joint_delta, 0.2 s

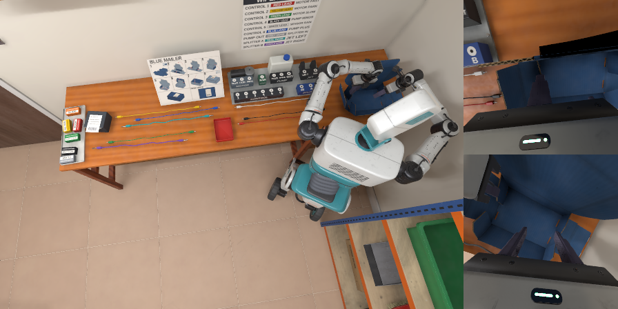R joints 90 24 -84 74 -96 82 -1, 603 -99 912, 21 14 -97, 77 -63 8, 74. L joints 107 8 -118 69 -70 74 -92, 558 60 880, 8 5 -100, 56 -83 0, 0. Torso joints 305. Base. Camera -551 351 2217, 28 14 -95, 44 -90 0

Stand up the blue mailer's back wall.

R519547506532521523228460 L495499497496499499498500 B500500500
